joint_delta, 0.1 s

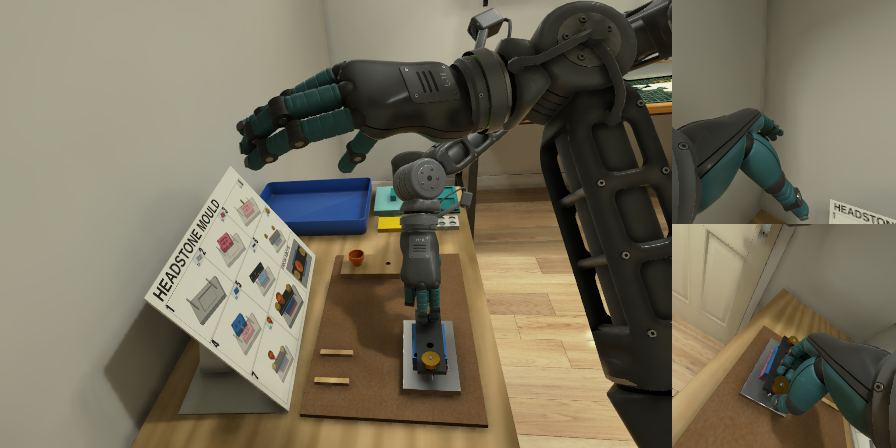R joints 42 54 -70 98 93 -51 -60, 445 -182 898, 0 0 -100, 5 100 0, 30, tips 15 24 124, 24 70 126, 6 69 125, -10 40 66. L joints 37 5 -48 121 -41 -95 81, 558 30 1296, 81 -15 -57, -52 -64 -57, 96, tips 15 12 123, 21 -106 124, 4 -106 125, -13 -107 122. Torso joints 559. Camera 465 371 1435, 18 -83 -53, -98 -14 -13

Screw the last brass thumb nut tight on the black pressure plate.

R541430495406565326248499t500500500i500499500m500499499r500500500 L500500500500501500500500
